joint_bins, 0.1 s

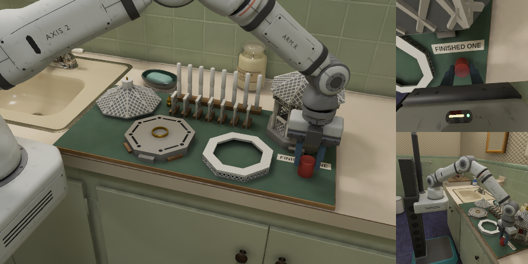R joints 58 59 70 0 50 -60, 421 -569 850, 0 0 -100, 5 -100 0, 35. Torso joints 534. Base. Camera -342 -561 1413, 78 27 -56, 34 -94 2

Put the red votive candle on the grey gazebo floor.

128 127 129 128 128 128 75 128 128 128 128
